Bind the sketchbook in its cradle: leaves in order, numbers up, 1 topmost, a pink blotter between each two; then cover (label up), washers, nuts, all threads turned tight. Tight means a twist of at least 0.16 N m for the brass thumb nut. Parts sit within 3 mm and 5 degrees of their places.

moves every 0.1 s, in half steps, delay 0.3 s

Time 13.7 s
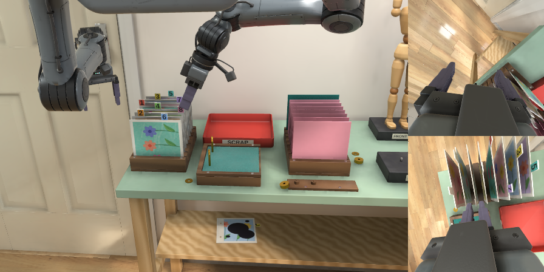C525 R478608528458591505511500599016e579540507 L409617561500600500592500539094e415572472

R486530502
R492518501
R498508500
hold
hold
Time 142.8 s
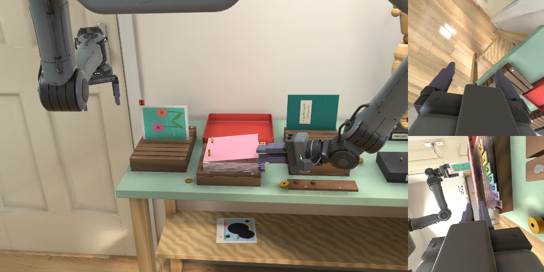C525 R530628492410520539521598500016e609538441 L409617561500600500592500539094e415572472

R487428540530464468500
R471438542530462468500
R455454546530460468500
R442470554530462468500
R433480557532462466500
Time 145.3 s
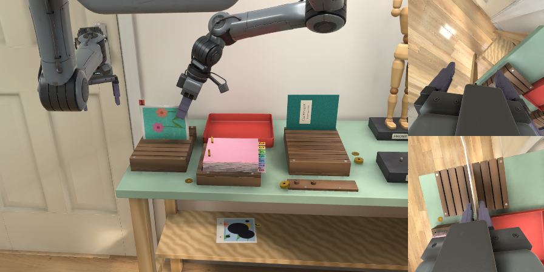C525 R474620542459591505511500599016e571540512 L409617561500600500592500539094e415572472

R500500500500500500484
hold
hold
hold
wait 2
R500494500
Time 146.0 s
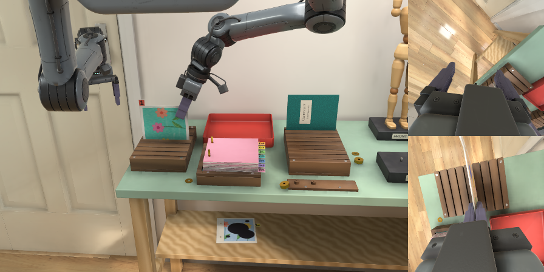C525 R474620542459591505511500599006e570540512 L409617561500600500592500539094e415572472

R500486500
R500470500
R500452500e510478513
R505442495497504504500
R513444488493510509500
R523460473486520518500
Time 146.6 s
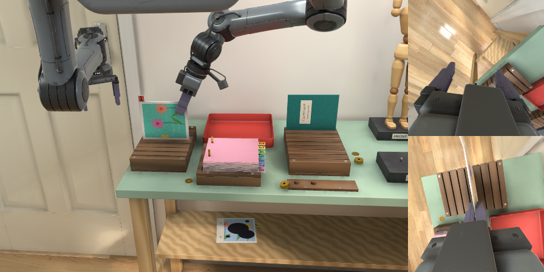C525 R474615542459591505511500599006e571539513 L409617561500600500592500539094e415572472

R531478460479530527500
R540490453474538533500
R546498448470540536500
R550504447470542538500
R550508447471542540500
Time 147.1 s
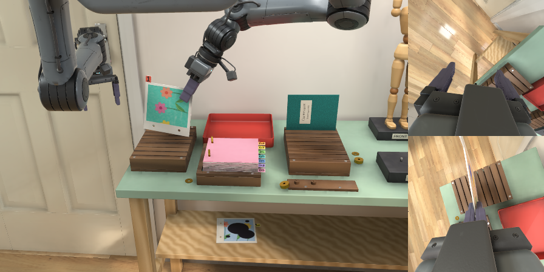C525 R479604535445584503528515595006e583538507 L409617561500600500592500539094e415572472

R552510445470542538500
R552514447472542538500
R552516449472542538500
R554518449470542538500e536474413
R554518451470540538500
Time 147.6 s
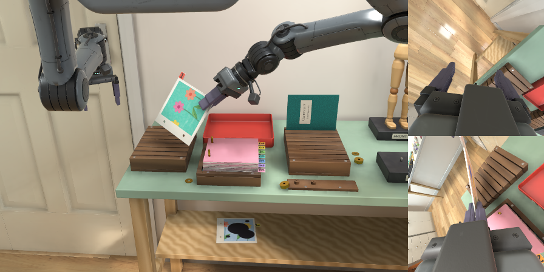C525 R493606521421561509550553569006e604540476 L409617561500600500592500539094e415572472

R553520453472540538500
R551522453472542538500
R551524453470542538500
R549524460472540536500
R542528467478534531500
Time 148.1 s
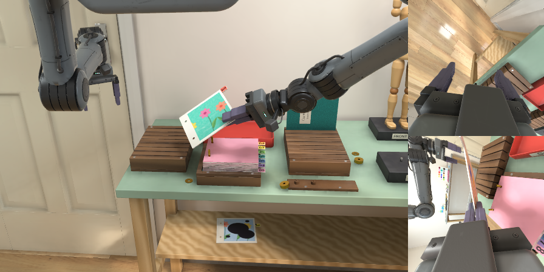C525 R508611507411536529544585530006e613534452 L409617561500600500592500539094e415572472

R529530476485526522500
R516530486490516513500
R507526495
R502520500498502502500
R500512502
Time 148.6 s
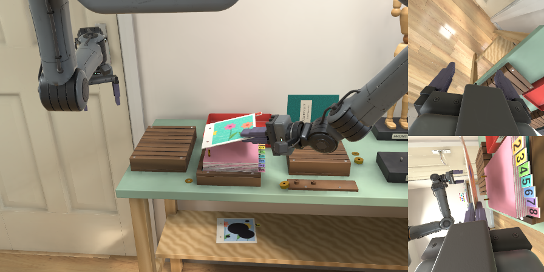C525 R519618498416520551523597499006e610535438 L409617561500600500592500539094e415572472

R500508500
hold
hold
hold
R498504502
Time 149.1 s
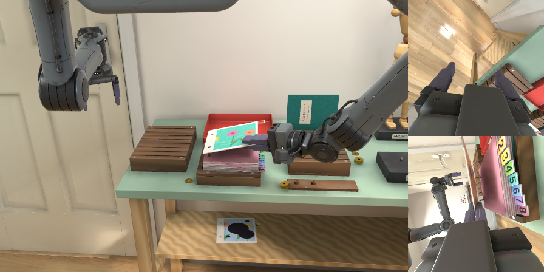C525 R519622497417519552521598497006e608539436 L409617561500600500592500539094e415572472

R498510502
R498514502
R500518500
R500520500
R500520500
R500514500
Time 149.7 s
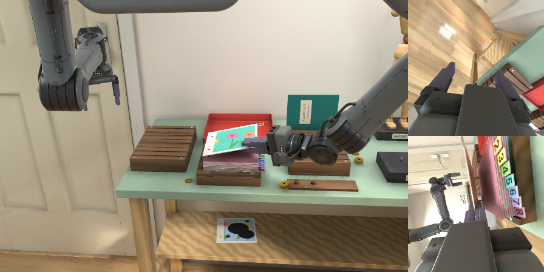C525 R519625498417519552521598498006e606540437 L409617561500600500592500539094e415572472

hold
R500500500
hold
R500500500500500500510
hold
hold
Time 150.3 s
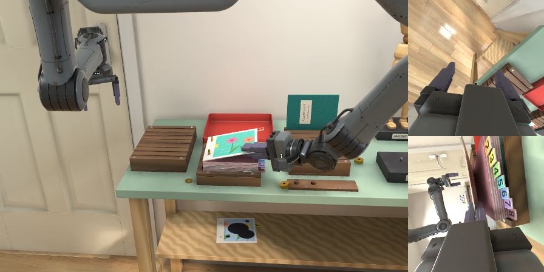C525 R519628498417519552521598497006e604543437 L409617561500600500592500539094e415572472

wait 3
R502500500
R507500495
R517500490
R534500480
R549498472502498498503
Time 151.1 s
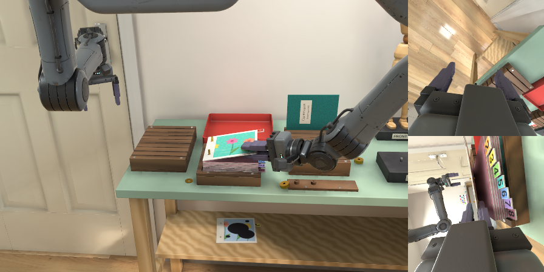C525 R519628498417519552521598497016e604543437 L409617561500600500592500539094e415572472

R556494477503494494500
R559486491507488489500
R558474513511476478500
R556466531516466470503
R558462545520462465500
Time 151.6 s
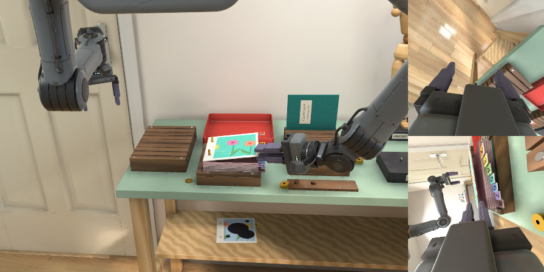C525 R529628492416521550523597499016e608537436 L409617561500600500592500539094e415572472

R558460547522458463500
R559458549521458461500
R559458551521458461500
R557460555521458461500
R558462557519458461500
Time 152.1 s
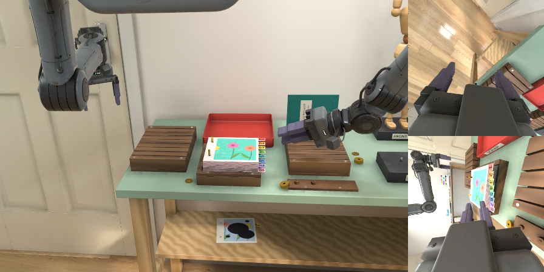C525 R545619501412539528546585525019e620520447 L409617561500600500592500539094e415572472

R558462559519458461500
R560462559519458461500
R560466561521458461500
R560474563521456461500
R563488567519456461500e489506560
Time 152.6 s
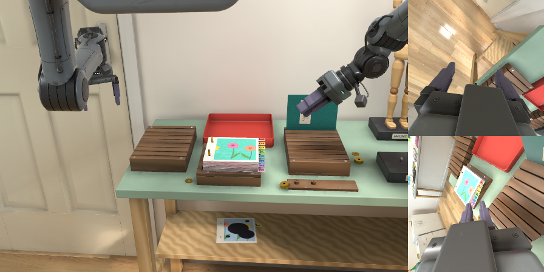C525 R562608516425566506556557560019e624509456 L409617561500600500592500539094e415572472

R563500571519458461500
R563506573521456461500
R563512569521458461500
R554518564518462464500
R543526553514470470500
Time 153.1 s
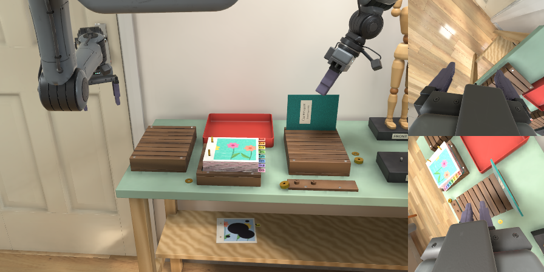C525 R579602534454589497540523589019e622509469 L409617562500600500592500539094e415572472

R523540537510480481500
R506552517505490489500
R495554507
R494550501502500500500
R494536501
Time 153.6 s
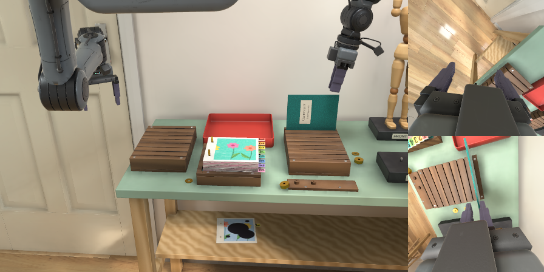C525 R593607549482598501513501599019e617512481 L409617562500600500592500539094e415572472

R496522500
R498510502
hold
hold
R500500500500500500481
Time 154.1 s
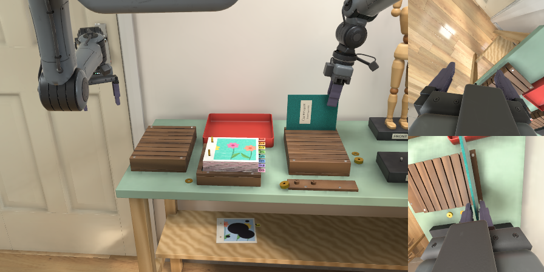C525 R591618550483599502511500599019e615517484 L409617561500600500592500539094e415572472

hold
hold
hold
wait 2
R500498500
R500490500
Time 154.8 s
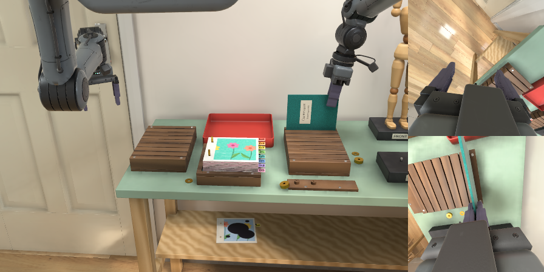C525 R591619550483599502511500599008e614517484 L409617561500600500592500539094e415572472

R500476500
R500456500
R496442497498502502500
R484444486493508507500
R469454474488516514500
R448472458483526524500
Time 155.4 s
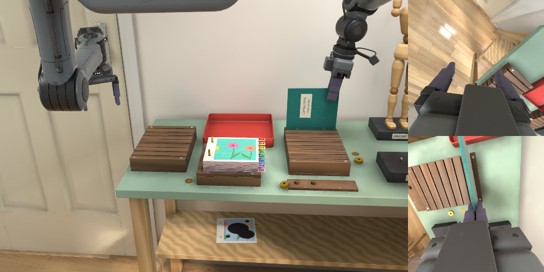C525 R591612550483599502512500599008e616515483 L409617561500600500592500539094e415572472

R433488444476534533500
R423500435470538536500e507504475
R419504435470540538500
R419508435470542538500
R422510437470542538500
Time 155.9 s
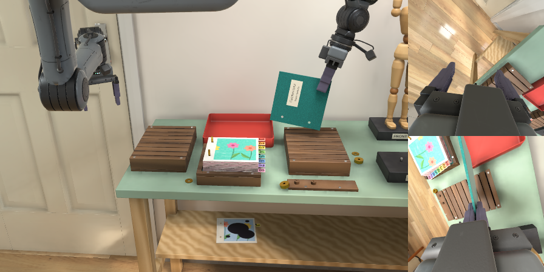C525 R578603539463593493532520593008e618513478 L409617561500600500592500539094e415572472

R420514439471542540500
R420516441473540540500
R420518441472540538500
R420518441470542538500
R422520443470542538500
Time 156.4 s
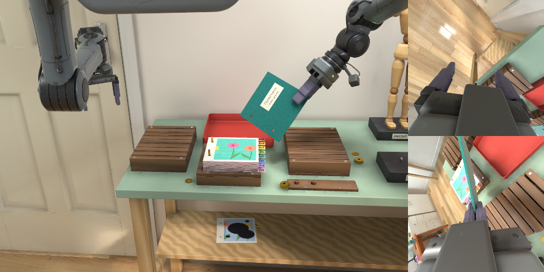C525 R556606522430571491550558565008e620516468 L409617561500600500592500539094e415572472

R423522445472540538500
R423524447472540538500
R427526449472540538500
R436528454474538533500
R447530460477532529500
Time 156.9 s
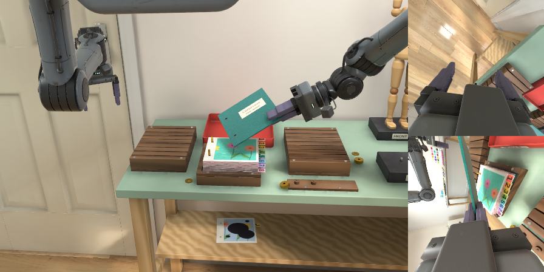C525 R535611507409541506541587527008e619522455 L409617561500600500592500539094e415572472

R465532474484522520500
R480532488493512511500
R492526497499506504500
R498518498
R500510498
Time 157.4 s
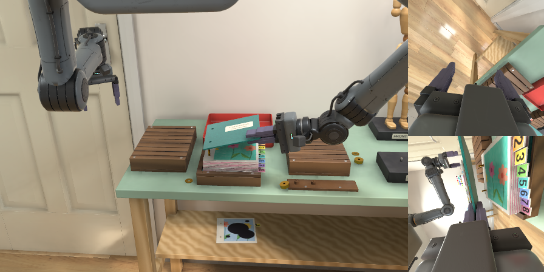C525 R521619497406520527520598499008e611535443 L409617561500600500592500539094e415572472

R500504500
hold
hold
hold
R500504502
R498510502
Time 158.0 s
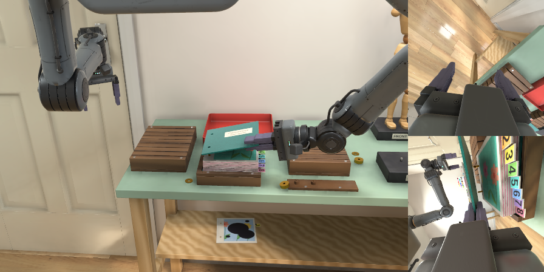C525 R520623496406519528520598498008e609539443 L409617561500600500592500539094e415572472

R498514502
R500518500
R502518500
R500514500
hold
R500502500
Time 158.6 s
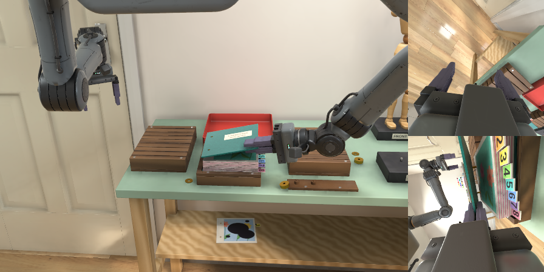C525 R520625497406519528520598498008e607541443 L409617561500600500592500539094e415572472

hold
hold
R500500500500500500510
hold
hold
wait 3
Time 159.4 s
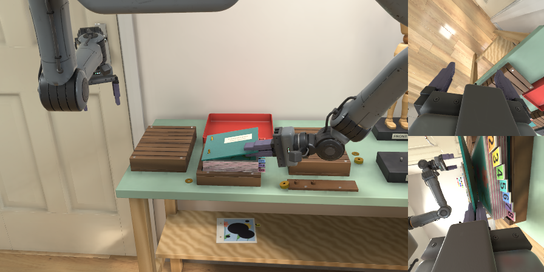C525 R520627497406519528519598498008e606542444 L409617561500600500592500539094e415572472

R502500500
R510500499
R520500498
R538500495
R552498494500498498516
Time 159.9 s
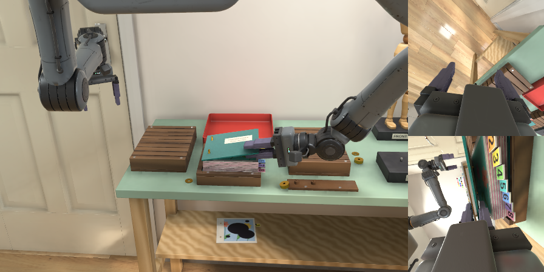C525 R520627497406519528519598498018e606542444 L409617561500600500592500539094e415572472

R550494494501494494500
R540486495504488487500e529462519
R513476494511478476500
R489466495516468466500
R473460493517462460500
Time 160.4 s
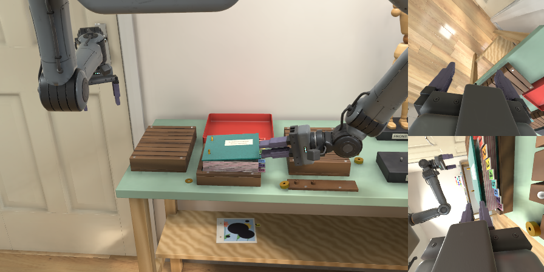C525 R531626495406522525523597500018e610538444 L409617561500600500592500539094e415572472

R465458494517458458500
R457462493519456455500
R449470496521458457500
R437482494521458459500
R425492493521458461500
